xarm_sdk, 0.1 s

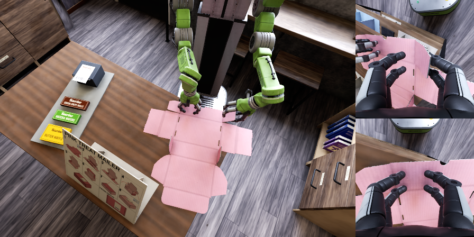R 436 -69 19, 1 9 -100, 1 100 9, 38, tips 18 -26 146, 18 28 147, -18 28 146, -18 -26 146. L 440 136 48, 0 -45 -89, 1 89 -45, 40, tips 19 29 147, 18 -27 147, -18 -27 147, -18 28 147. Base. Camera 944 -50 880, -45 -7 -89, -22 98 3
right.set_servo_cartesian([436.1, -68.5, 19.0, 174.9, 0.5, 179.6])
right.set_gripper_position(258)
right.move_thumb(18.3, -26.5, 145.6)
right.move_index(18.4, 27.9, 146.6)
right.move_middle(-18.4, 28.1, 146.5)
right.move_ring(-18.4, -26.4, 145.7)
left.set_servo_cartesian([439.6, 136.2, 48.3, -153.3, 0.2, 179.7])
left.set_gripper_position(270)
left.move_thumb(18.7, 28.7, 146.8)
left.move_index(18.4, -27.4, 146.9)
left.move_middle(-18.4, -27.4, 146.9)
left.move_ring(-18.4, 28.2, 147.1)
base.move(0.0, 0.0, 0.0)

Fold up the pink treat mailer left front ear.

right.set_servo_cartesian([434.4, -69.3, 12.4, 174.0, 0.2, 179.6])
right.set_gripper_position(285)
right.move_thumb(18.3, -29.6, 147.1)
right.move_index(18.4, 27.3, 146.5)
right.move_middle(-18.4, 27.7, 146.8)
right.move_ring(-18.4, -30.3, 147.8)
left.set_servo_cartesian([439.4, 118.8, 64.0, -153.2, 0.1, 179.6])
left.set_gripper_position(265)
left.move_thumb(18.6, 27.4, 146.9)
left.move_index(18.4, -27.6, 146.9)
left.move_middle(-18.4, -27.7, 146.9)
left.move_ring(-18.4, 28.3, 147.1)
base.move(-0.1, -0.1, 0.0)
